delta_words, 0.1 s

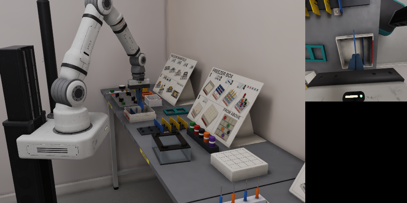R -84 464 1590, 0 100 -1, -95 -1 -31, 1. Base. Camera 1410, -1 28 96, 100 3 0

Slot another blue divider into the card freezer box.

R left 6 down 16 away 24 tipaway 0 close 1 B500500500
